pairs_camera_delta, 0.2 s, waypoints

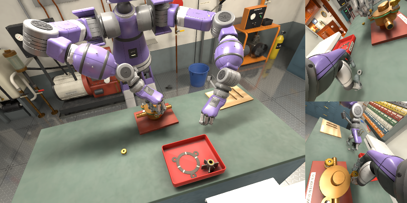R 16 39 700, 12 74 66, 93 14 -33, 19, tips 15 29 125, 24 62 126, 6 63 126, -10 40 66. L 257 93 736, 12 74 66, 69 -54 48, 15, tips 17 -25 107, 17 -68 107, 7 -43 75, -10 -40 66. Base. Camera 607, -12 -74 -66

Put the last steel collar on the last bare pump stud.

R: position x=-1 y=+0 z=+0 rotation rx=+0.2 ry=+1.5 rz=+1.3 grip=-16 thumb thumb_x=+1 thumb_y=+10 thumb_z=-3 index index_x=-2 index_y=-7 index_z=-2 middle middle_x=+0 middle_y=-5 middle_z=-2 ring ring_x=+0 ring_y=+1 ring_z=-1 | L: position x=+0 y=+0 z=+0 grip=+1 thumb thumb_x=+0 thumb_y=+1 thumb_z=+0 index index_x=+0 index_y=+0 index_z=+0 middle middle_x=+0 middle_y=+0 middle_z=+0 ring ring_x=+0 ring_y=+0 ring_z=+0 | base forward=+0 left=+0 turn_left=+0.0
